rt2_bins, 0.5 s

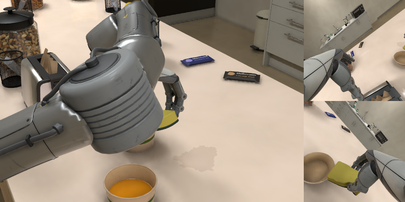R 662 -71 138, 4 -15 -99, 99 11 3, 46, tips 13 16 135, 25 78 136, 7 78 136, -12 74 132. L 570 309 357, 0 0 -100, -100 0 0, 104, tips 9 10 133, 25 -112 135, 7 -113 135, -11 -113 131. Camera 259 -770 614, 42 77 -48, 87 -48 -2

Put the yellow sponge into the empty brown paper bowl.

0 119 174 140 59 122 140 180 128 128 128 128 128 128 128 128 128 128 128 128 128 129 128 128 128 128 0 128 128 128 128 128 128 128 128 128 128 128 128
